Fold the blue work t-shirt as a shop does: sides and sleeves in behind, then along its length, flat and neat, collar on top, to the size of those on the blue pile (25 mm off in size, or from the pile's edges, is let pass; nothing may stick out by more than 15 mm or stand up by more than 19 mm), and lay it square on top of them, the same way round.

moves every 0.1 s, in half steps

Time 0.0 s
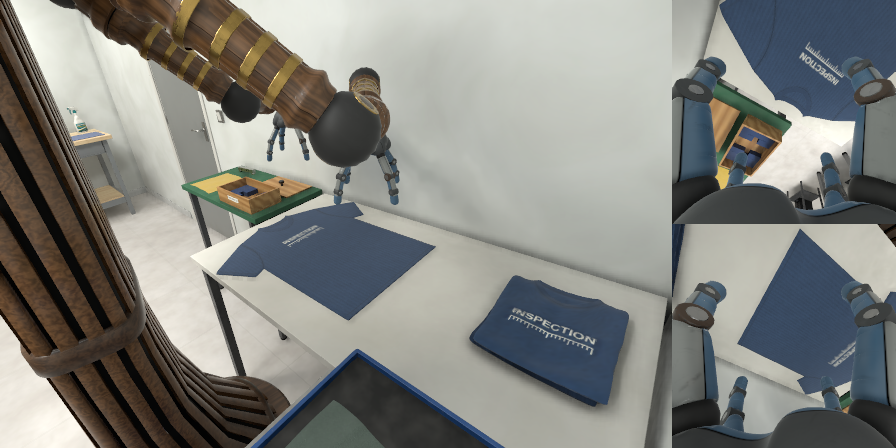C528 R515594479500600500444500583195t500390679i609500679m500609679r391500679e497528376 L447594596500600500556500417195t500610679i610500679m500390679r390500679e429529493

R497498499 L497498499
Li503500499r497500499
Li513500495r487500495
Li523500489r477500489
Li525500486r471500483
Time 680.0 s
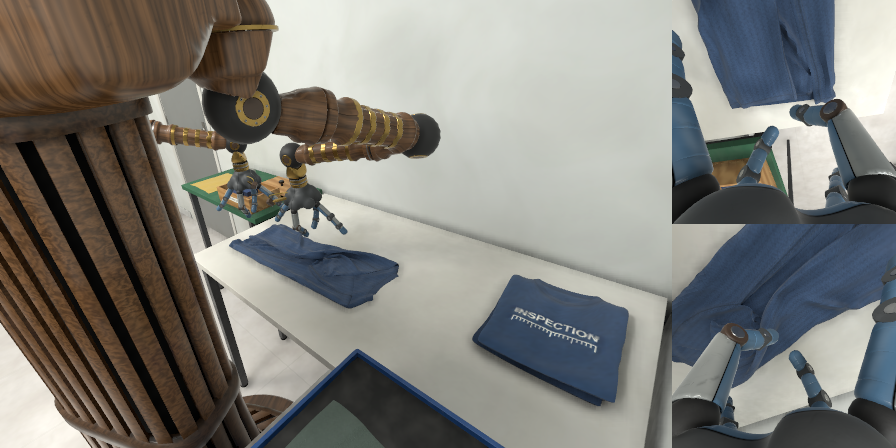C528 R463645518508599509551488585030t500475679i646500658m500525678r354500657e545554457 L399643562500600500483500402030t500525679i646500658m500475679r360500663e302543537

R505524543512508488500
R505526543514508488500
R504530542514508488500
R503532538512506488500
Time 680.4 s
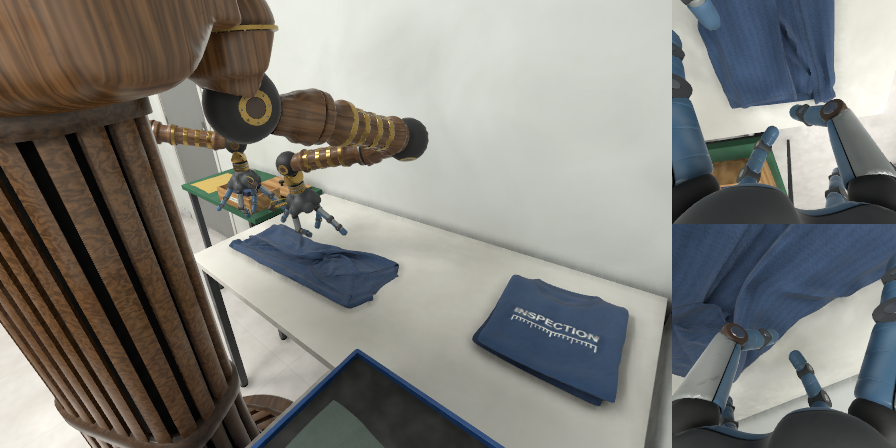C528 R465651528518597517555476580030t500475679i646500658m500525678r354500657e539557463 L399643562500600500483500402030t500525679i645500658m500475679r360500663e302543537

R502534536512506488500
R501536534515506489500e469518524
R499538529513504490500
R500536522510502492500
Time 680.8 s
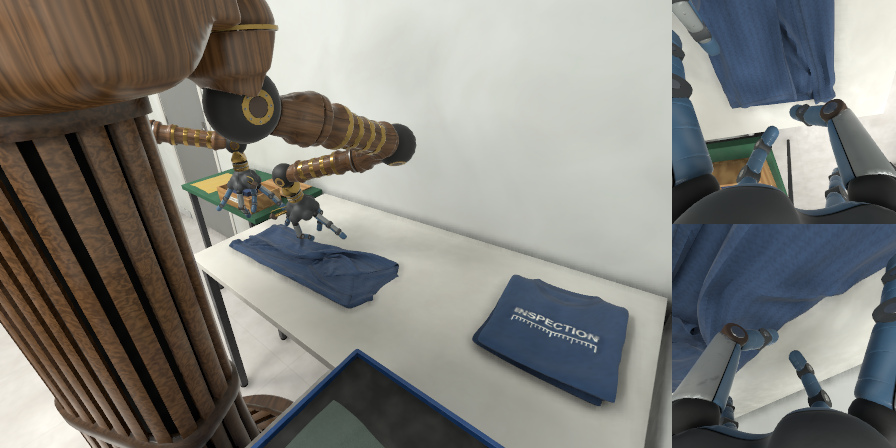C528 R465660536526593524555465576030t500475679i646500658m500525678r354500657e532561468 L399643562500600500483500402030t500525679i645500658m500475679r360500663e302543537

R500532511
R502526504
R503522501502500499500
R502518499e493506503
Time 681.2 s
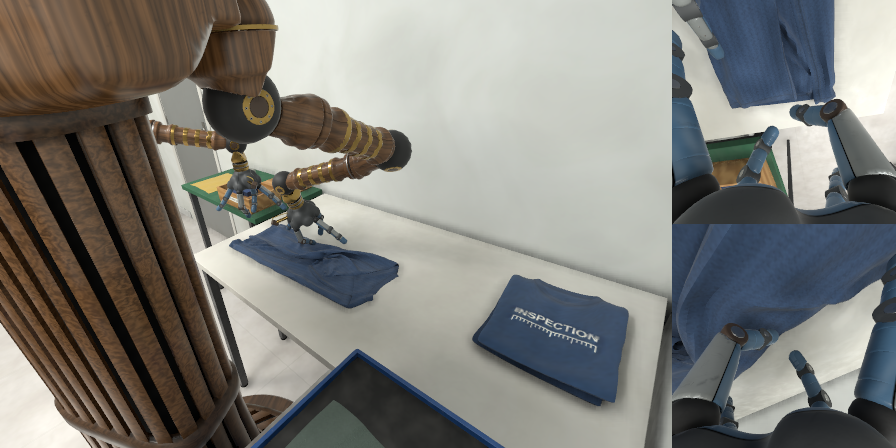C528 R465666538528593525555463575030t500475679i646500658m500525678r354500657e530565469 L399643562500600500483500402030t500525679i645500658m500475679r360500663e302543537

R501514497
R501510497
R502504499
R506500504
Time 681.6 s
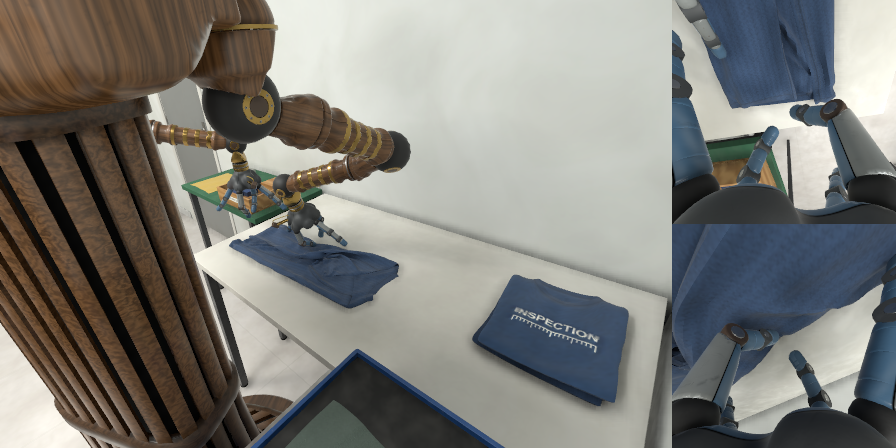C528 R466667538528593525555463575029t500476678i646500658m500525678r354500657e529565469 L399643562500600500483500402030t500525679i645500658m500475679r360500663e302543537

R511500506t500499501
R511500506
R512498508
R515500509t500498501
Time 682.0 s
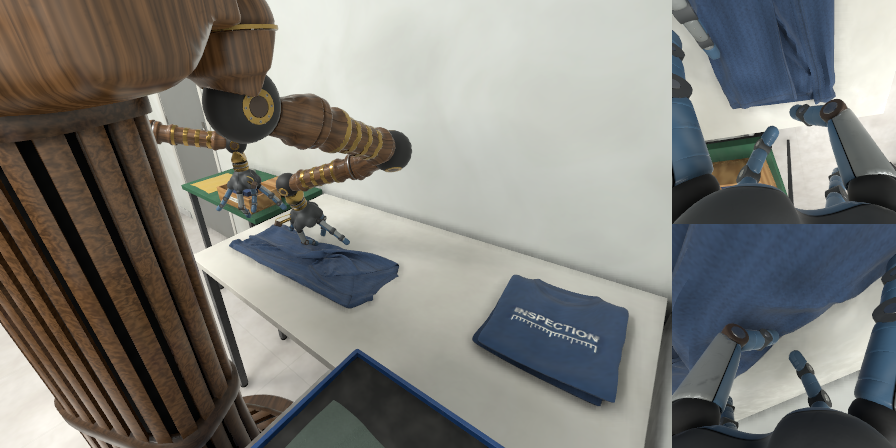C528 R468667540528593525555463575029t500476679i646500658m500525678r354500657e530565468 L399643562500600500483500402030t500525679i645500658m500475679r360500663e302543537

R515500509
R515500509
R512500508t500498501
R512500508e500494504
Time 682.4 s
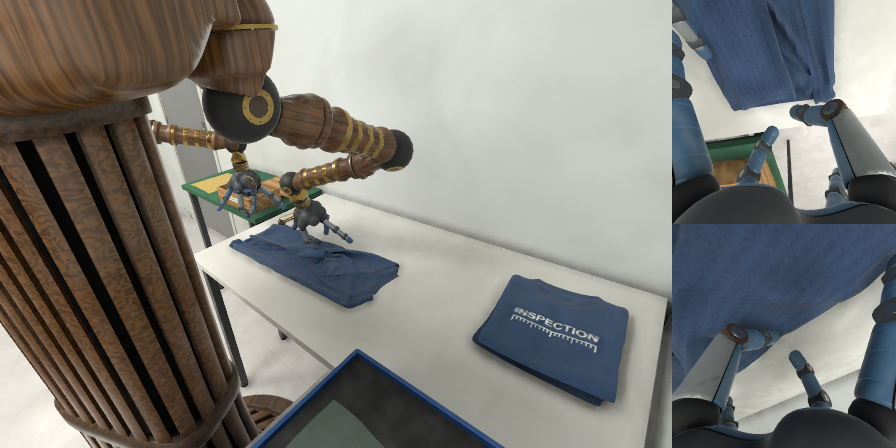C528 R471668542528593525555463575029t500476679i646500658m500525678r354500657e531564468 L399643562500600500483500402030t500525679i645500658m500475679r360500663e302543537

R511500506t500498501
R509498505
R505494502
R504490498t500498501
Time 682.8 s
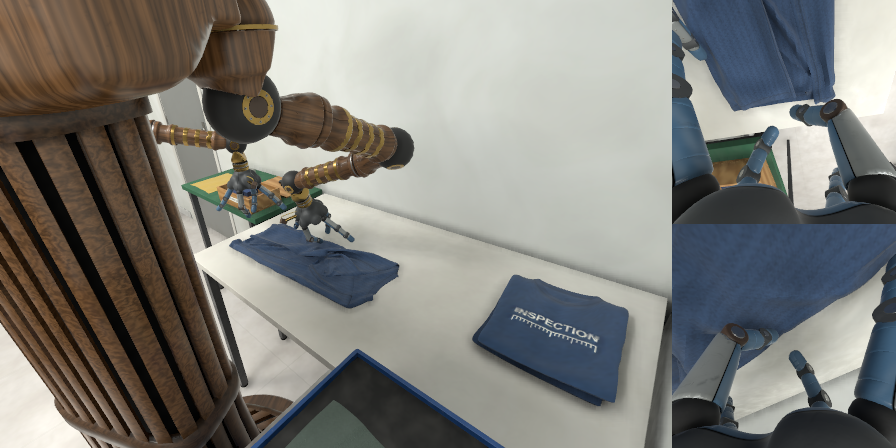C528 R473667543528593525555463575031t500475679i646500658m500525678r354500657e531563468 L399643562500600500483500402030t500525679i645500658m500475679r360500663e302543537

R501486497500500500500
R501480497
R501476497498500501500t500501499
R502474495
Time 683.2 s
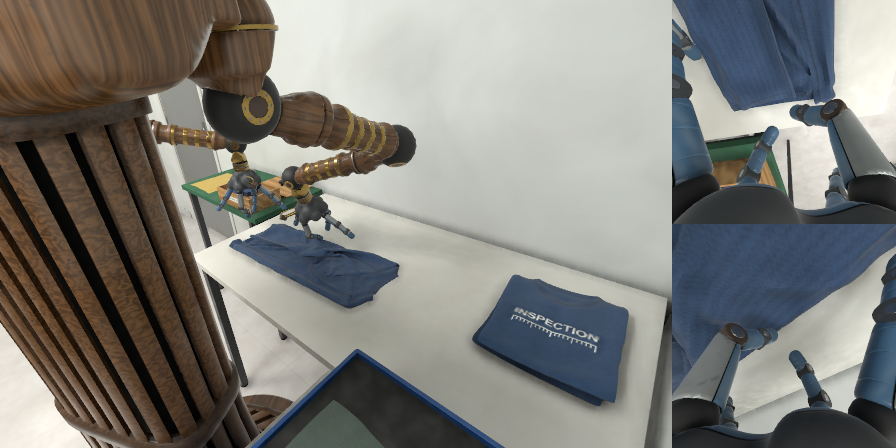C528 R473663543527593525555464575031t500474679i646500658m500525678r354500657e532561468 L399643562500600500483500402030t500525679i645500658m500475679r360500663e302543537

R503470492497500503500e511480500
R506466489495498504500e514476498
R509464479494496507500e523476488
R510464468492494508500
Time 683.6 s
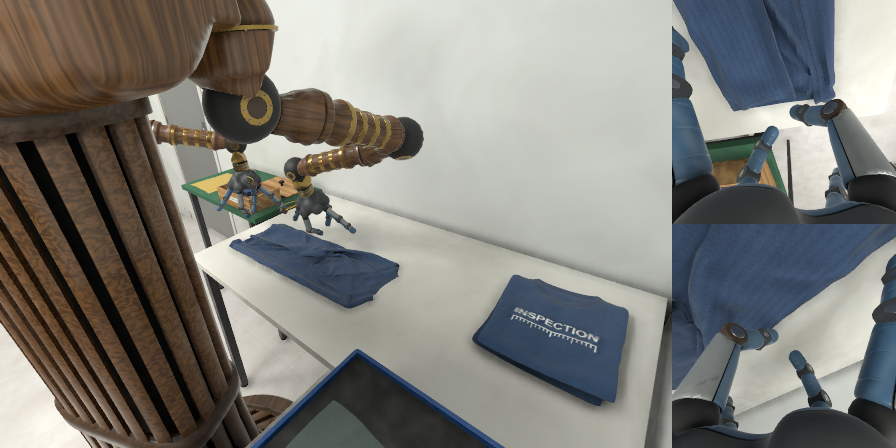C528 R474656540523595522555469578030t500475679i646500658m500525678r354500657e537556466 L399643562500600500483500402030t500525679i645500658m500475679r360500663e302543537

R513462460491492510500
R514460455489492511500
R514462451489490511500
R515464448488490512500e538472460
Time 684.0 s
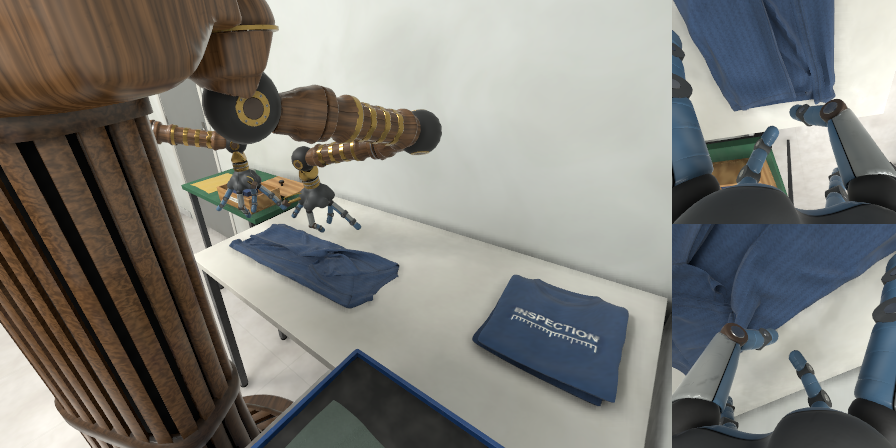C528 R476648531515597517552477583030t500475679i646500658m500525678r354500657e545551457 L399643561500600500483500402030t500525679i645500658m500475679r360500663e302543537

R514466446488490512500e536470461
R513468449488490512500
R512474456489492509500
R509478466490494508500
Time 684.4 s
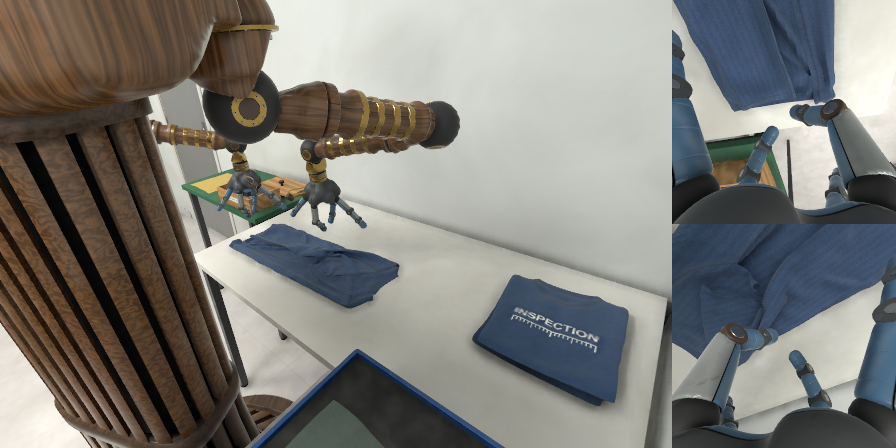C528 R479641519505599510546489588030t500475679i646500658m500525678r354500657e553546448 L399643561500600500483500402030t500525679i645500658m500475679r360500663e302543537

R507488480493496505500
R501496493
hold
hold
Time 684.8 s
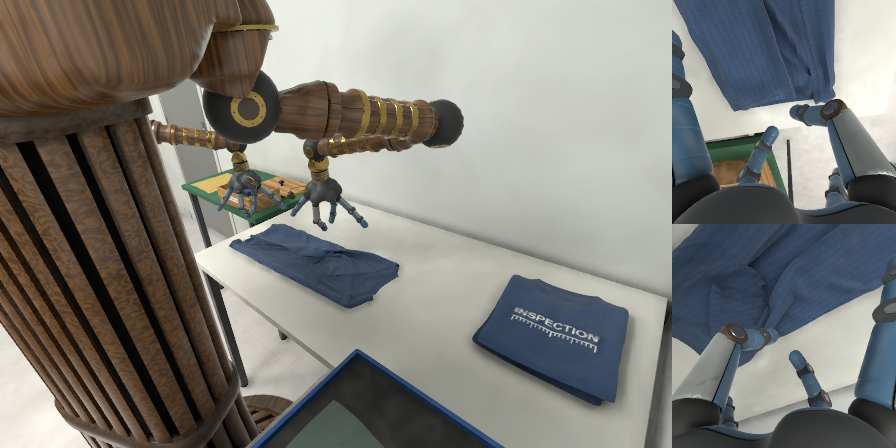C528 R480640518504600508545491589030t500475679i646500658m500525678r354500657e554545446 L399643562500600500483500402030t500525679i646500658m500475679r360500663e302543537

R499500492500506500500
R499502487500514500500
R500506485498518501500
R500506485498520501500
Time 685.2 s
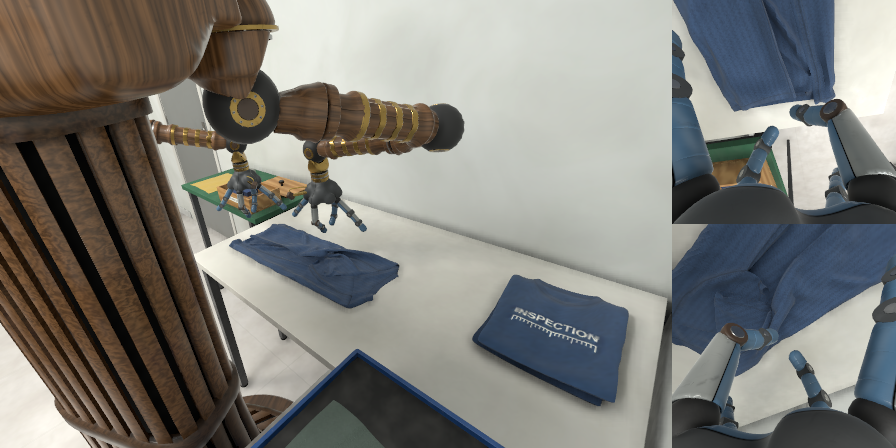C528 R480641516504600507553492584030t500475679i646500658m500525678r354500657e554547445 L399643561500600500483500402030t500525679i646500658m500475679r360500663e302543537

R499508483500522500500e500514494
R499510481500524500500e500514494
R498510479498526501500
R497510477498528501500
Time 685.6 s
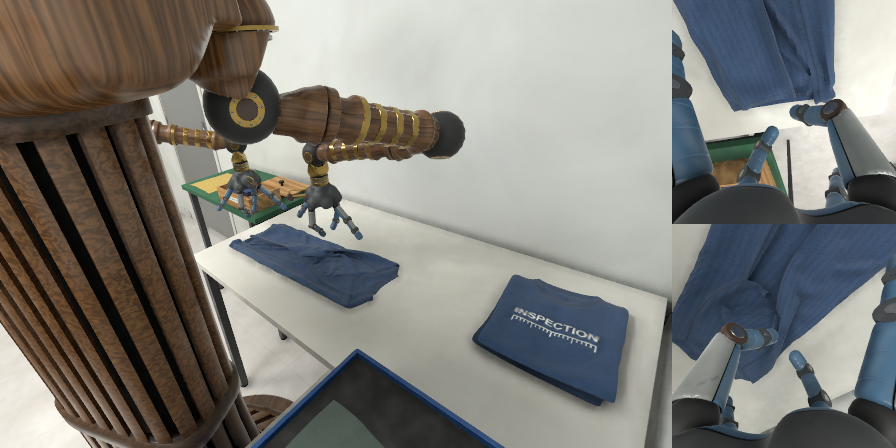C528 R480643512505600505568493573030t500475679i646500658m500525678r354500657e554550443 L399643562500600500483500402030t500525679i645500658m500475679r360500663e302543537

R499514477498530501500
R499516477500530500500
R497516477500530500500
R496518476499530503500e496526484
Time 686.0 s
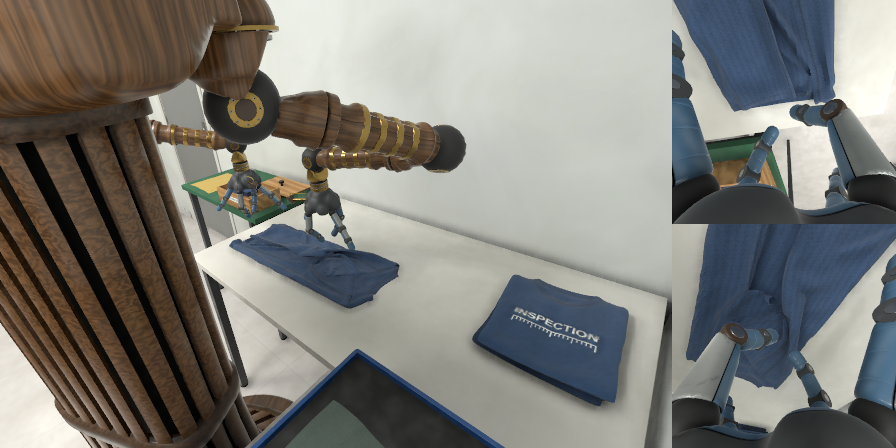C528 R479647507505600503583494556030t500475679i646500658m500525678r354500657e554557438 L399643561500600500483500402030t500525679i645500658m500475679r360500663e302543537

R496518476499532503500
R496520476500532500500
R496522476500532500500
R494524474498534501500
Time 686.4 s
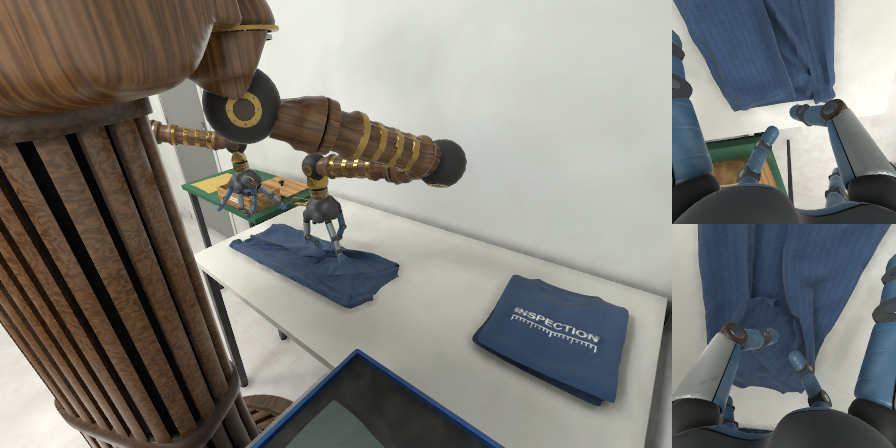C528 R478652502504600501595496530030t500475679i646500658m500525678r354500657e553564433 L399643562500600500483500402030t500525679i646500658m500475679r360500663e302543537

R494524474498534501500e492534480
R494526474500534500500e491534478
R494528474501532502500e489536474
R493528479501528502500e490534476
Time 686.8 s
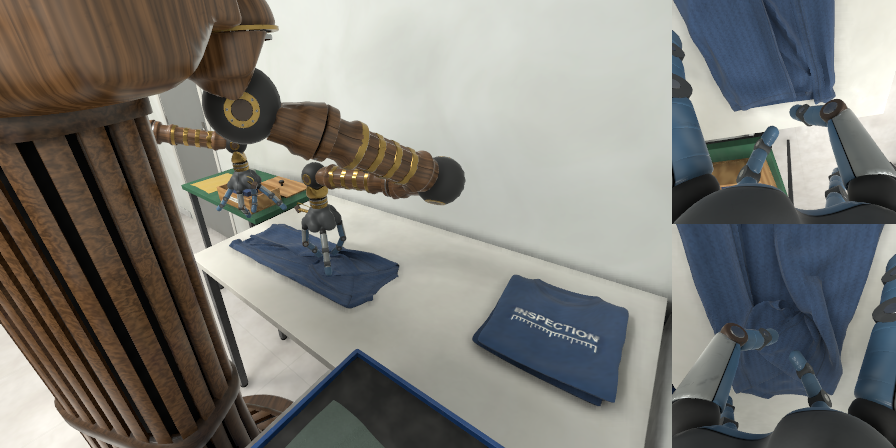C528 R477658496503600500600497505030t500475679i646500658m500525678r354500657e551572427 L399643561500600500483500402030t500525679i645500658m500475679r360500663e302543537

R495526483500522500500
R496524486500516500500
R497520493500510500500
R498518496500506500500
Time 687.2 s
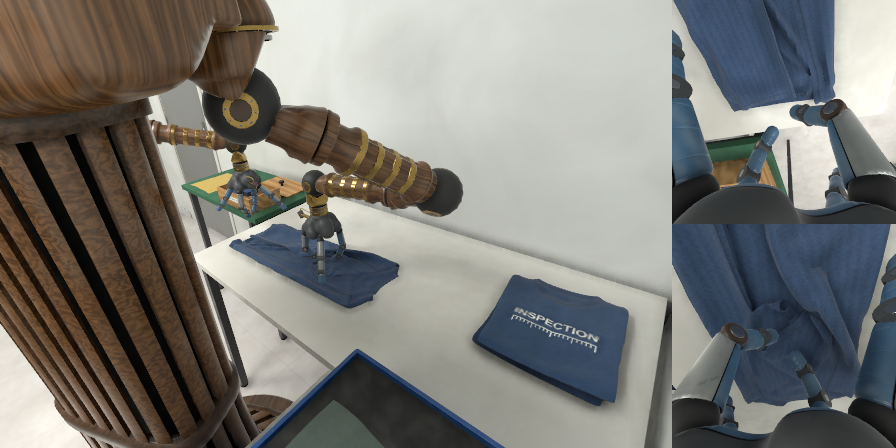C528 R476664494503600499600497494030t500475679i646500658m500525678r354500657e549578423 L399643561500600500483500402030t500525679i645500658m500475679r360500663e302543537

R498518496500504500500
R499516498501504497500
R499514498
R499512498
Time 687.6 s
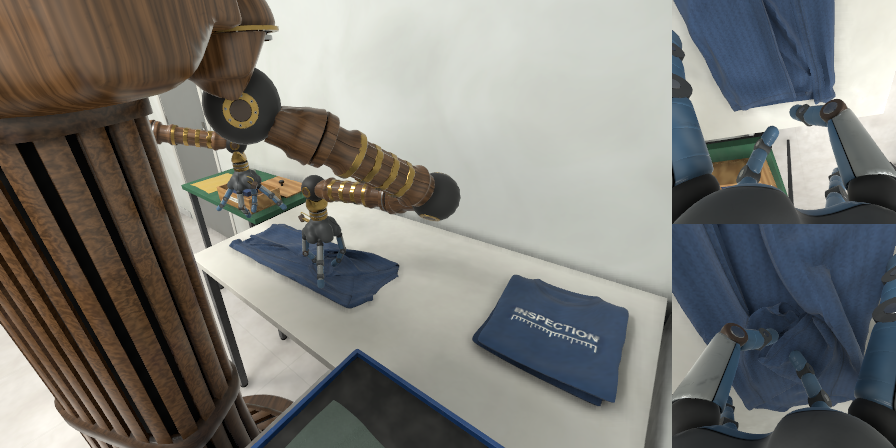C528 R476667494504600499600496492030t500475679i646500658m500525678r354500657e547580423 L399643562500600500483500402030t500525679i645500658m500475679r360500663e302543537

R499508498
R499506498500502500500
R499504498
Rt500504498i497500502m500495498r503500503
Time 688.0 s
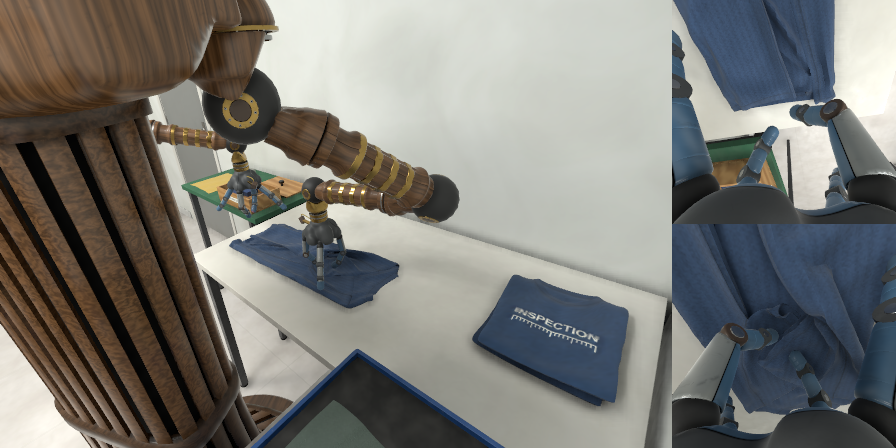C528 R476669494504600499599496491030t500475679i646500658m500525678r354500657e547581423 L399643561500600500483500402030t500525679i645500658m500475679r360500663e302543537

Rt500506497i492500506m500492496r507500506
Ri492500506r508500506
Ri492500506r508500506
Ri492500506m500499500r508500506
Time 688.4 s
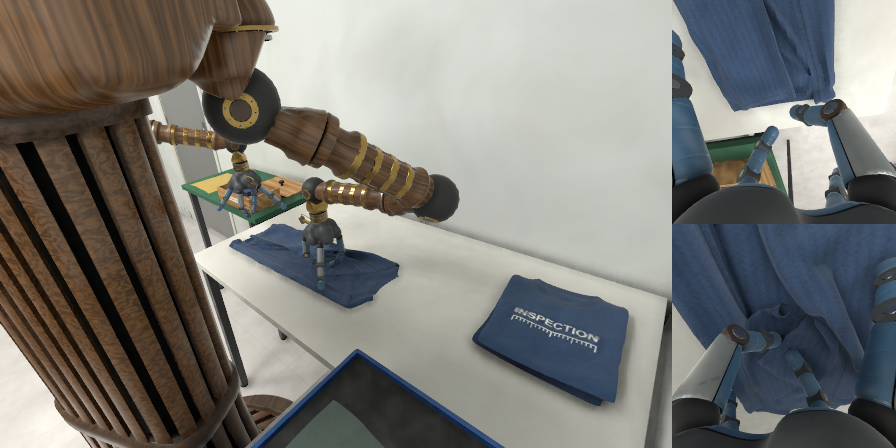C528 R476669494504600499600496491017t500481676i637500665m500518675r363500664e547581423 L399643562500600500483500402030t500525679i645500658m500475679r360500663e302543537

Ri492500505r508500505
Rt500501500i492500505m500498500r508500505
R501498497501500502500t500508496i493500504m500488493r508500505
R504496498500500504500t500515491i495500503m500478486r506500504e507492495
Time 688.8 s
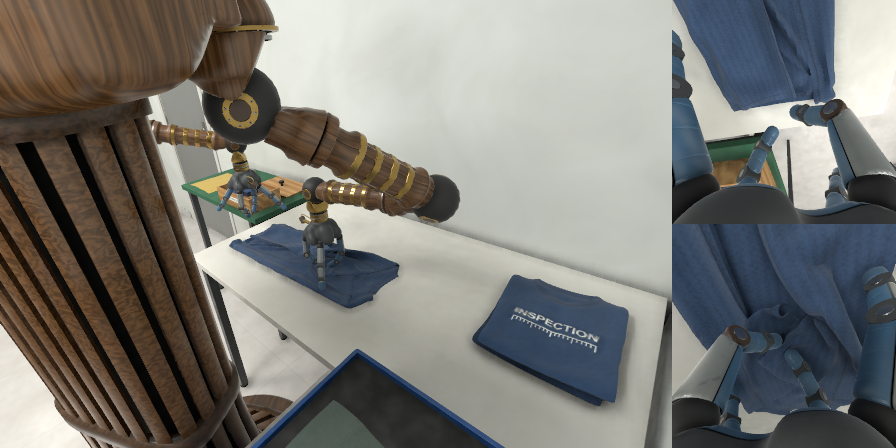C528 R477669494503600499600497491007t500485674i628500670m500512672r372500670e547581422 L399643562500600500483500402030t500525679i645500658m500475679r360500663e302543537

R506496498500500504500t500516491i494500503m500478486r506500504
R506498498t500510495i494500503m500486492r508500504
R504498498501500502500i495500503r508500504
R504498498t500508495i496500503m500489493r507500503
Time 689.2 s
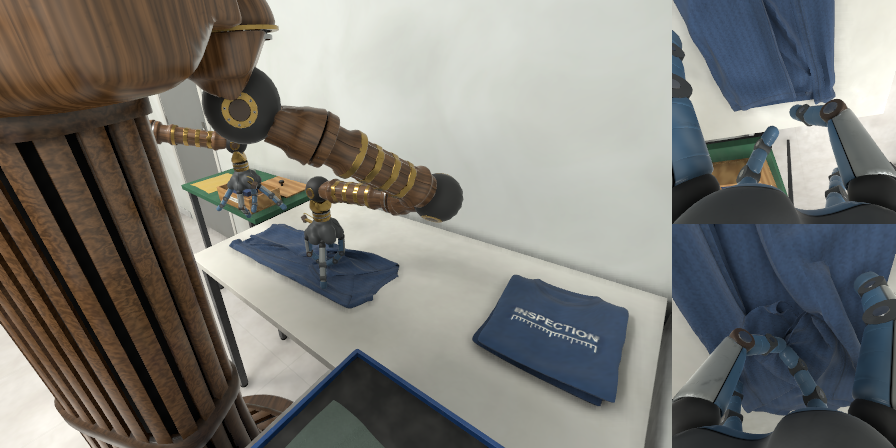C528 R477668494501600499600499491000t500490672i622500673m500504669r380500675e548580421 L399643562500600500483500402030t500525679i646500658m500475679r360500663e302543537

R504498498501500502500t500511494i496500503m500487492r504500502
R506498498t500514493i494500503m500484491
Rt500515493r502500501
R503498497t500516492m500482490
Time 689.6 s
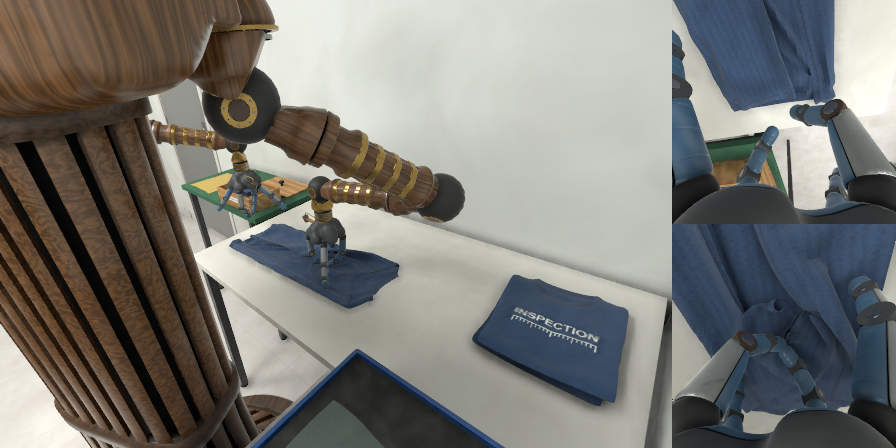C528 R479668494500600500600500491000t500491675i616500677m500504671r384500677e549579419 L399643561500600500483500402030t500525679i646500658m500475679r360500663e302543537

R504498498t500516491m500481488
R504498498t500517490
Rt500518488m500479485
hold
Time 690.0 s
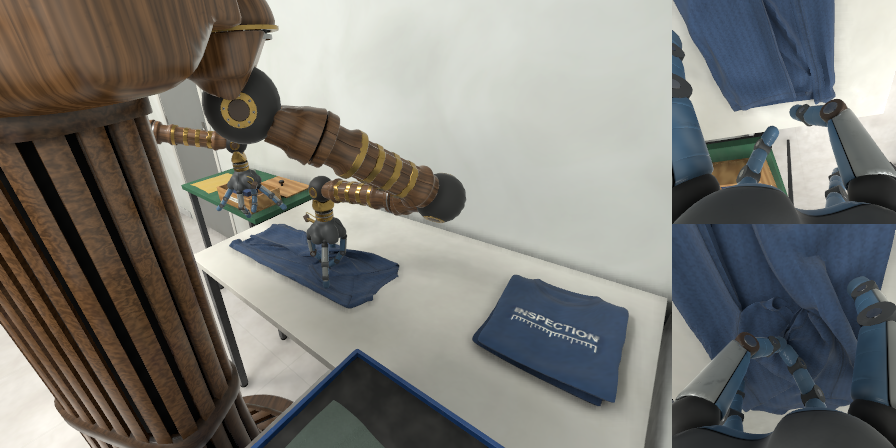C528 R479668494500600500600500491000t500491676i616500677m499504673r384500677e549579419 L399643562500600500483500402030t500525679i646500658m500475679r360500663e302543537

hold
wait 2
R498494496501498502500
R500488494500498504500
R499484492500496506500
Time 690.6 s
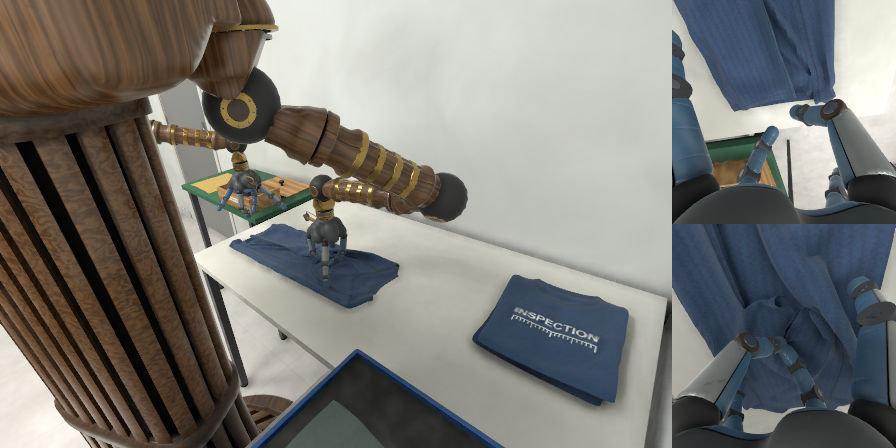C528 R479667494499600500600501492000t500491676i616500677m499504673r384500677e550578418 L399643562500600500483500402030t500525679i645500658m500475679r360500663e302543537

R497482493500496506500
R497482493
R495486493502498504500
R496492495t500500503i530500481m501505506r470500481
